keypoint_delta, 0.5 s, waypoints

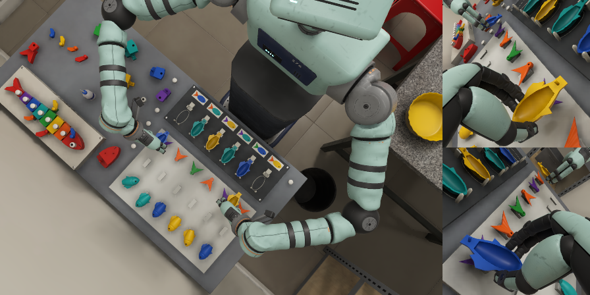R -214 969 100, -1 100 -1, 75 0 -66, 24, tips 13 19 104, 20 58 105, 6 54 105. L 27 970 -110, 0 100 -2, 79 -1 -62, 22, tips 13 -21 104, 20 -57 105, 6 -53 105. Base. Camera 1838, 0 100 9, 100 0 0

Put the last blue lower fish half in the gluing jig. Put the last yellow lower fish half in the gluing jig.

R561504582515500491491500512t501513497i499492498m500493498 L588504557490499511514499493t501486496i499508498m500507497 B500500500
